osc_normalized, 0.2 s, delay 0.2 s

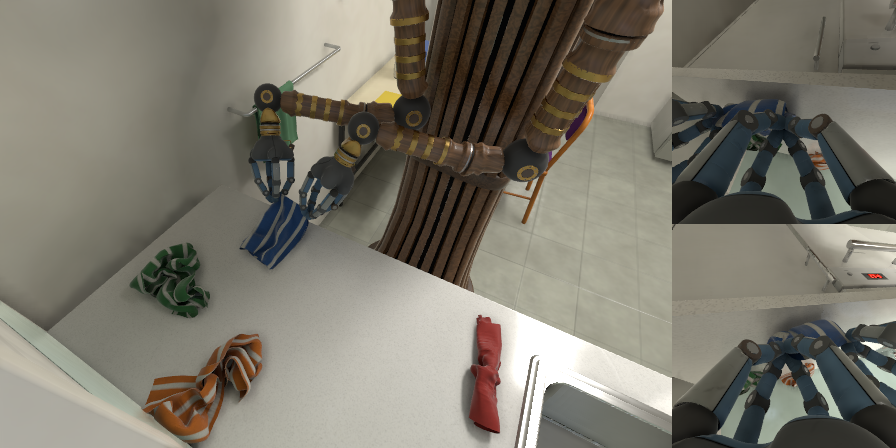R 457 -356 985, 45 38 -81, 39 73 56, 3, tips 0 -9 179, 13 -2 178, 0 13 178, -7 2 180. L 439 -225 984, 54 -23 -81, -58 60 -55, 4, tips 0 11 179, 12 4 176, 0 -12 179, -11 -3 179. Camera 936 250 1701, -53 -40 -75, -61 79 0

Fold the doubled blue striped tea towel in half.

[0.000, 0.000, 0.000, 0.000, 0.000, 0.000, 1.00, 0.000, 0.000, 0.000, 0.000, 0.000, 0.000, 0.000, 0.000, 0.000, 0.000, 0.000, 0.000, 0.000, -0.001, -0.005, 0.000, 0.000, 0.000, 1.00, 0.000, 0.000, 0.000, 0.000, 0.000, 0.000, 0.000, 0.000, 0.000, 0.000, 0.000, 0.000]
